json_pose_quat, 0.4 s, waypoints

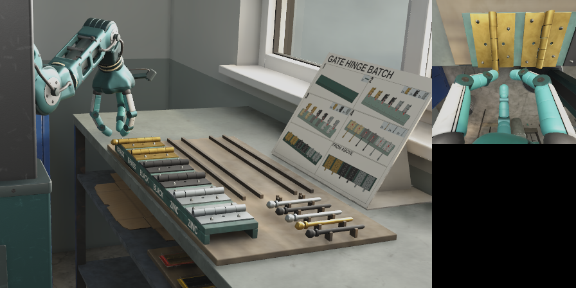R 490 -370 87, -1 -8 -100, -87 50 -4, 26, tips 0 -21 152, 19 11 152, -18 10 153. Base. Camera -1002 5 476, 89 -37 -26, -38 -93 5
{"arm": {"position": [0.490, -0.370, 0.087], "rotation": [0.023, 0.500, -0.865, 0.034], "gripper": 0.026, "thumb": [0.000, -0.021, 0.152], "index": [0.019, 0.011, 0.152], "middle": [-0.018, 0.010, 0.153]}, "base": [0.000, 0.000, 0.000]}

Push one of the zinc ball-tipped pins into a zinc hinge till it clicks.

{"arm": {"position": [0.341, -0.441, 0.081], "rotation": [0.043, 0.500, -0.865, 0.006], "gripper": 0.025}}
